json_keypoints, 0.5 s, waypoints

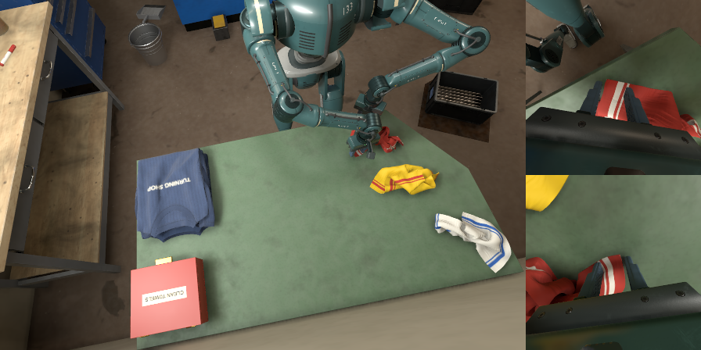R 417 104 818, 0 0 -100, 13 -99 0, 38. L 270 180 820, 0 0 -100, 65 76 0, 39. Base. Camera 872 -294 1843, -39 -1 -92, 18 98 -8
{"right": {"points": [416.6, 103.7, 938.0, 413.0, 133.1, 818.2, 420.4, 75.4, 817.9]}, "left": {"points": [269.9, 179.3, 940.2, 288.9, 202.1, 820.3, 250.9, 157.5, 820.1]}, "base": [0.0, 0.0, 0.000]}

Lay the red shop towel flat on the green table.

{"right": {"points": [416.6, 103.5, 933.7, 413.0, 132.9, 813.9, 420.3, 75.2, 813.6]}, "left": {"points": [269.3, 179.0, 936.4, 288.8, 201.7, 816.6, 251.1, 156.9, 816.3]}, "base": [0.0, -0.1, 0.000]}
